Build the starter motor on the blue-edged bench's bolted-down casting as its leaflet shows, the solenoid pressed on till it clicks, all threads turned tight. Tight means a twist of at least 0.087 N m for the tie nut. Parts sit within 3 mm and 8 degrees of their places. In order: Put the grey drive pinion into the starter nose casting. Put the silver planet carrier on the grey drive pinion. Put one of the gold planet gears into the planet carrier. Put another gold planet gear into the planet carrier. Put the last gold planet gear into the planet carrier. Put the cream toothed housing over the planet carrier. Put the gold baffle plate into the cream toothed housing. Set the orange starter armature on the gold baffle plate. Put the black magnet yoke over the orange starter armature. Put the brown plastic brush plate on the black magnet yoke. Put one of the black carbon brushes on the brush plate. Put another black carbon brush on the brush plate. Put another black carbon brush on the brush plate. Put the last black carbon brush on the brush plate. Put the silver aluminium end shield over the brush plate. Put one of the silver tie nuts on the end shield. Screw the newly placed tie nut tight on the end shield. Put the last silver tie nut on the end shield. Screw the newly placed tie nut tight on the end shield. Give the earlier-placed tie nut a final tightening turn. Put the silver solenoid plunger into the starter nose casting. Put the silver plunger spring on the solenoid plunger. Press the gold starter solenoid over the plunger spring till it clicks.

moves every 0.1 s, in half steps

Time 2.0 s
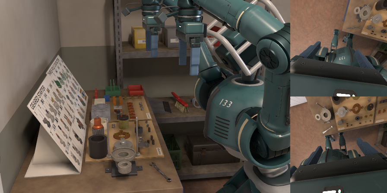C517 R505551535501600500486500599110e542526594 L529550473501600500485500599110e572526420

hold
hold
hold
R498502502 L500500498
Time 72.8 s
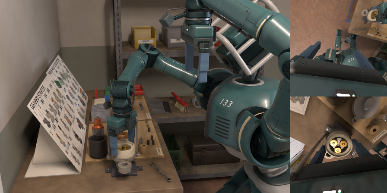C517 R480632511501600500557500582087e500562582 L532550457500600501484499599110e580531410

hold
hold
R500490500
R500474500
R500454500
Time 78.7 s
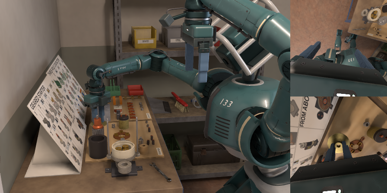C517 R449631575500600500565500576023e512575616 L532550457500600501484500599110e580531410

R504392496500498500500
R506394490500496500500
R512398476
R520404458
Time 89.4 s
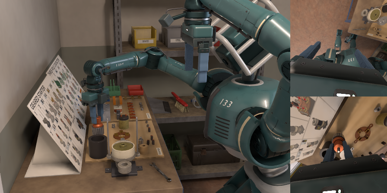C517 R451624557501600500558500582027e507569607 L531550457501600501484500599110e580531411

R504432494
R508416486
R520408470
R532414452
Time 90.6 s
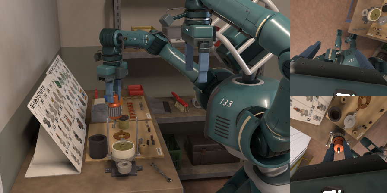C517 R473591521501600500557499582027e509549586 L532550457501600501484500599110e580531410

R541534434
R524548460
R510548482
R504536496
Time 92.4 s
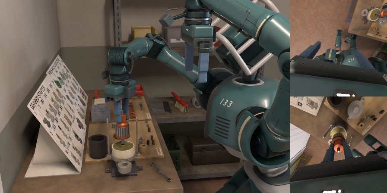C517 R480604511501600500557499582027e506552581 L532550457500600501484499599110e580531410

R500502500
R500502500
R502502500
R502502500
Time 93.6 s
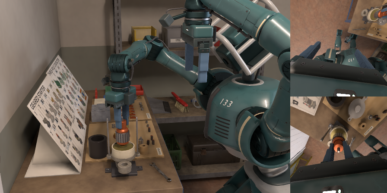C517 R480610511502600500557499582027e505554582 L531550457501600501484499599110e580531410

R500504500
R500500500
R502498500
R502498500
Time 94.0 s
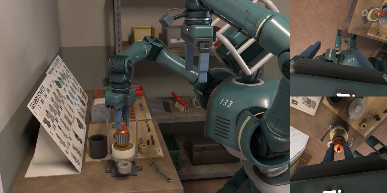C517 R480611511501600500557499582027e504555582 L532550457500600501484500599110e580531410

R500496500
R500496500
hold
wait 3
R502500500500500500540
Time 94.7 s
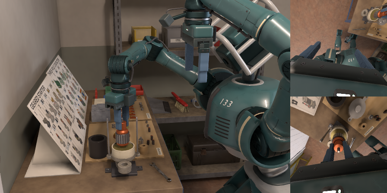C517 R480611511501600500557499582027e504555582 L532550457500600501484499599110e580531410

R502500500500500500540
R500500500500500500540
R500502500500500500540
R500502500500500500540
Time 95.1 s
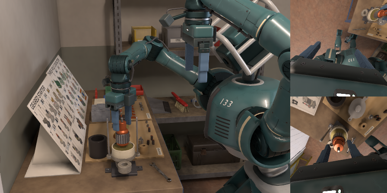C517 R480611511501600500557500582059e504555582 L532550457500600501484500599110e580531410

hold
hold
hold
hold
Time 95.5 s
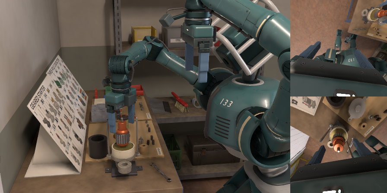C517 R480611511501600500557500582090e504555582 L532550457500600501484499599110e580531410

hold
R500496500
R500484502
R496468504
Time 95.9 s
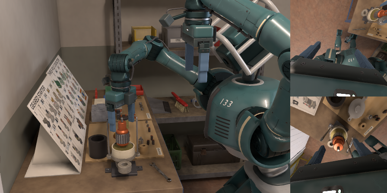C517 R480609511501600500557499582090e505554582 L532550457500600501484499599110e580531410

R484450516
R468440530
R450460548
R439488563
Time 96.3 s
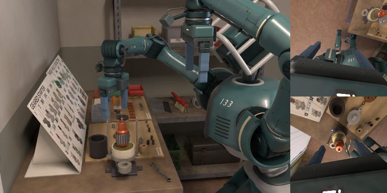C517 R472599518501600499557500582090e506553584 L532550457500600501484499599110e580531410

R433516571
R435534567e494522526
R443554557
R452570546
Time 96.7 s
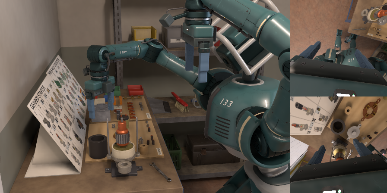C517 R458608531501600500557500582090e505558590 L532550457500600501484499599110e580531410

R464584534
R474586524
R486578512
R494564506500500502500
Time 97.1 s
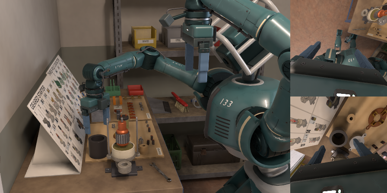C517 R454625536501600500557500582090e502567594 L532550457500600501484499599110e580531410

R498544502
R498526500
R500512500
hold
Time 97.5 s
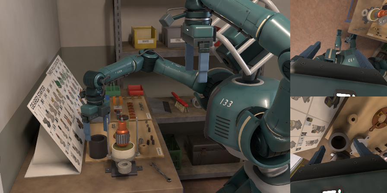C517 R453630536501600500557500582090e501570595 L532550457500600501484499599110e580531410

hold
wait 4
R500512500
R500524500e498502498
R500532500
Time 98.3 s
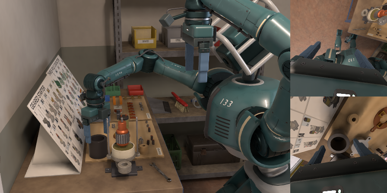C517 R453633536501600500557500582090e501570595 L532550457500600501484500599110e580531410

R500532500
R500530500
R498520500
R500510500
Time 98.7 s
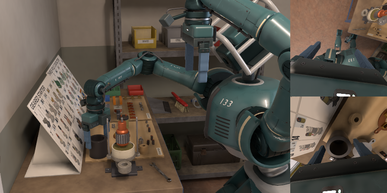C517 R453639536501600500557500582090e500572595 L532550457500600501484500599110e580531410

hold
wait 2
R500500500500500500474
hold
hold
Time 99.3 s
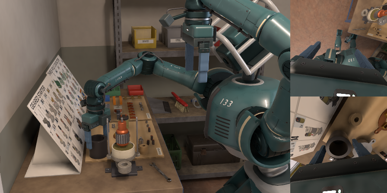C517 R453639536500600500557500582079e500573595 L532550457500600501484499599110e580531410

hold
hold
hold
R500490500500500500492
R500474500
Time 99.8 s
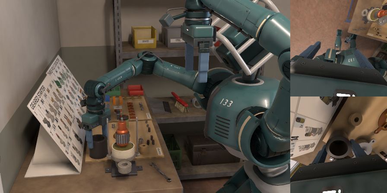C517 R454639536501600500557500582072e500572595 L532550457500600501484499599110e580531410

R502444498
R506414494
R510392490
R516388484
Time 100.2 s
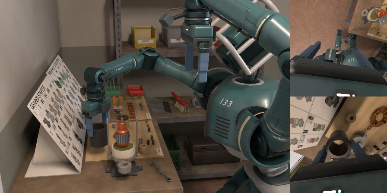C517 R455624535501600500557500582071e502567594 L531550457501600501484500599110e580531410

R524390476e516450480
R530398470e516450474
R538400464e516452472
R542406460e516456470
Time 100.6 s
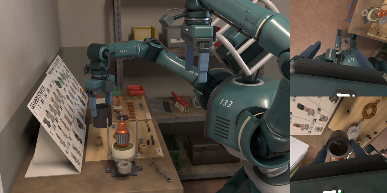C517 R461602529501600500557500582071e505557590 L531550457501600501484500599110e580531410

R548412454e516456466
R552416450e518458462
R557428443e518462460
R561444439500502500500e516466460
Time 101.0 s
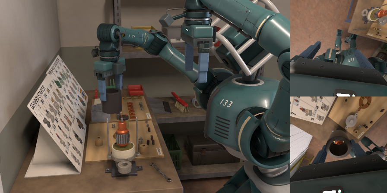C517 R472585519501600500557500582071e509548582 L531550457501600501484500599110e580531411

R554484448e508480472
R534540466500500500500e496504496
R516576484e486522510
R504580496e484524514
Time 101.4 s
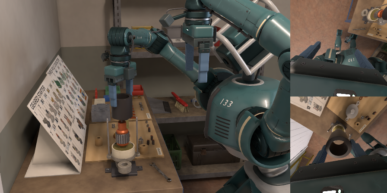C517 R480591511500600500557500582071e509548580 L531550457501600501484499599110e580531410

R500560500e488520512
R500536502e492512506
R500518502
hold
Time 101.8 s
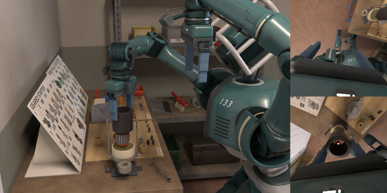C517 R480601511501600500557500582071e507551581 L531550457501600501484500599110e580531410

hold
hold
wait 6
R502498498
R500500498
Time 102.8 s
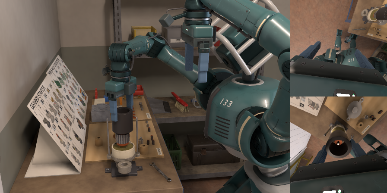C517 R480601511501600500557500582071e506551581 L531550457501600501484499599110e580531410

R500504500
R500506500
R502506500
R502506500
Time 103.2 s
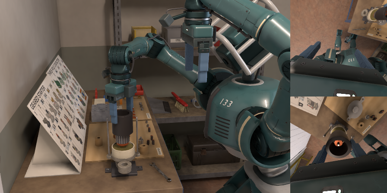C517 R480603511501600500557500582071e506552581 L531550457501600501484499599110e580531410

R500506500
R500506500
R500506500
R502508500
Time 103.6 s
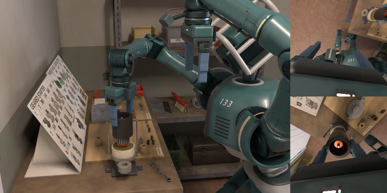C517 R480606511501600500557500582071e505553582 L531550457501600501484499599110e580531410

R502508500
R500508500
R500506500
R500506500
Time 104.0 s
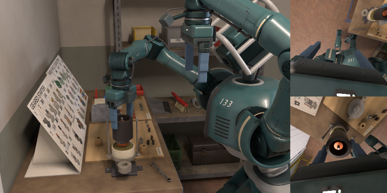C517 R480608511501600500557500582071e505554582 L531550457501600501484500599110e580531410

R500506500
R500508500
R502508500
R502506500
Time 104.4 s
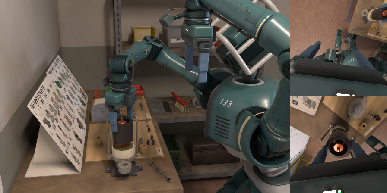C517 R480611511501600500557500582071e504555582 L531550457501600501484500599110e580531410

R502506500
R500506500
R500508500
R500508500
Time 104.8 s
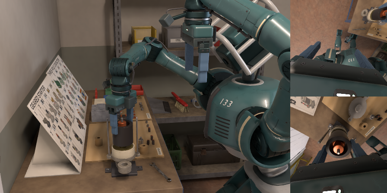C517 R480613511501600500557500582071e504556582 L531550457501600501484500599110e580531410

R502506500
R500506500
R500506500
R500506500
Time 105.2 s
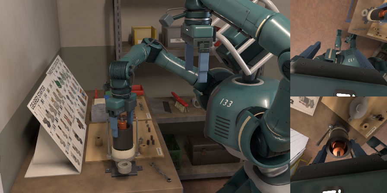C517 R480616511501600500558500582071e503557582 L531550457501600501484500599110e580531410

R502502500
R502502500
R502502500
R500500500e502496498
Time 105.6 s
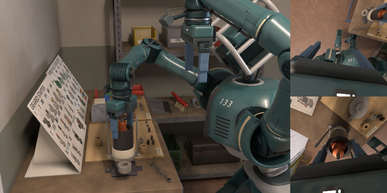C517 R480617511501600500558500582071e503557583 L531550457501600501484500599110e580531410

R500500500e502494498
Re502496498
R502498500
hold
R500496500
hold
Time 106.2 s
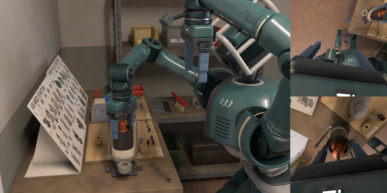C517 R480618511501600500557500582071e503557582 L532550457500600501484499599110e580531410

hold
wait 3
R502500500500500500510
hold
hold
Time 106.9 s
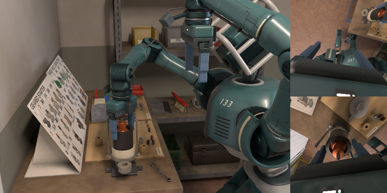C517 R480617510501600500557500582081e503557582 L532550457500600501484500599110e580531410

hold
R500498500
R500482500
R500464500
R500440502500504500500
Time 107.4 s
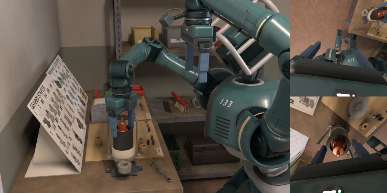C517 R480614511501600500557500582081e504556582 L532550457500600501484500599110e580531410

R498428514500510500500
R496432544500516500500
R493452576500522500500
R491482598500526500500e531496576
